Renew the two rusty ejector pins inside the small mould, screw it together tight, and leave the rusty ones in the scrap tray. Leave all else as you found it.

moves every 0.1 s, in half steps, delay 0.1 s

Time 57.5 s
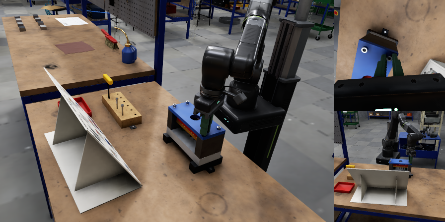C531 R537620419500600500455500411012e582521490

R505498503500378500500
R505498503500386500510
R505498503501428498507
R505498503501472498500
hold
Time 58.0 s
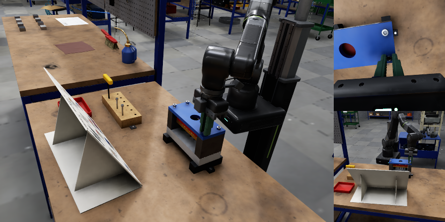C531 R538620419500600500551500414022e582521490

R501498503498508499500
R498498504498552499500
R498498504500596500500
R501498503500618500500
R502498501500622500500
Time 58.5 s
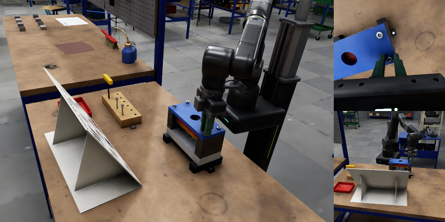C531 R538620419500600500507500400019e582521490

R501498503500622500500
R501498503500622500500
R501498503500622500500
R501498503500622500500
R501500503500622500500
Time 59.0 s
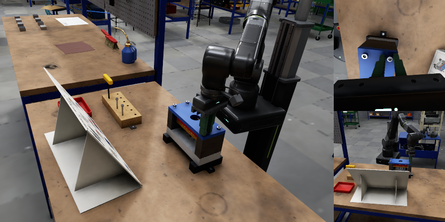C531 R538620419500600500419500441019e582521490

R501500503501622498500
R501498503501622498500
R501498503500622500500
R501498503500622500500
R501498503500622500500
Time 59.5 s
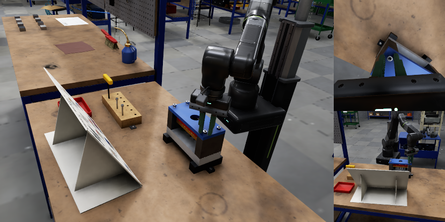C531 R538620419500600500418500557019e582521490

R501498503500622500500
R501498503500622500500
R501498503500622500500
R501500503500622500500
R501500503500622500500
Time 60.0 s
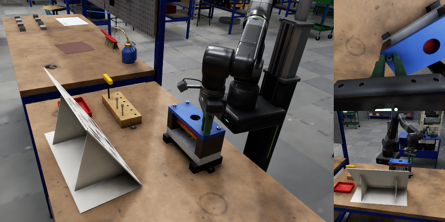C531 R538620419500600500504500600019e582521490

R501498503500622500500
R501498503500622500500
R501498503500614500489
R501498503500574500500
hold
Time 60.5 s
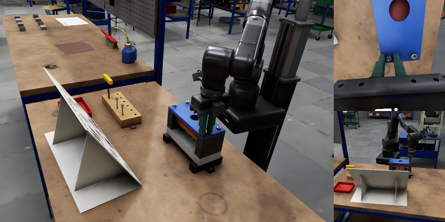C531 R538620419500600500591499542019e582521490

R504498502500504500500
hold
hold
R504498502500450500500
R503498504500400500500
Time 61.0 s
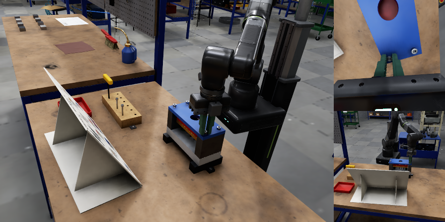C531 R537620419500600500594500533012e582521490

R504498502500378500500
R504498502498376499500
R504498502498374499500
R504498502500374500500
R504498502500376500500
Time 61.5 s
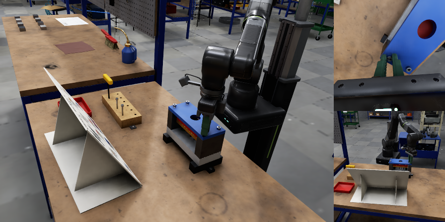C531 R537620419500600500525500597012e582521490

R504498502500376500500
R504498502498374499500
R504498502499374497500
R504498502501376498500
R504498502500376500500
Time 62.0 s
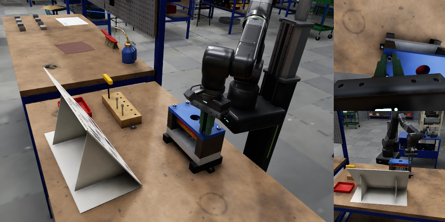C531 R537620419500600500423500564012e582521490

R504498502498376499500
R504498502498376499500
R504498502500374500500
R504498502500374500500
R504498502498376499500
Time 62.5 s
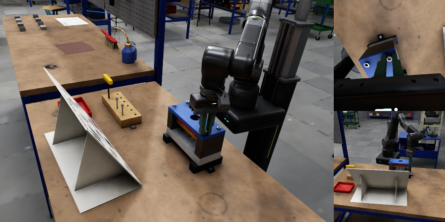C531 R537620419500600500409500459012e582521490

R504498502498376499500
R504498502498374499500
R504498502500374500500
R504498502500376500500
R504498502498384499510
